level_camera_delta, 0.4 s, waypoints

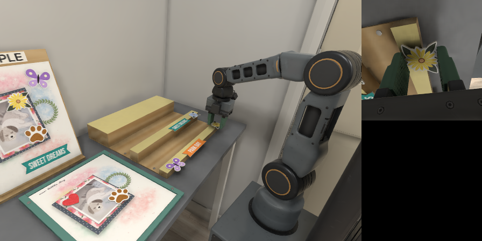R 176 376 745, -1 100 1, 85 1 -53, 41. Base. Camera 416, 4 45 89, 100 -8 0

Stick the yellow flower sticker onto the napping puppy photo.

R499486497500500500496 B500500500
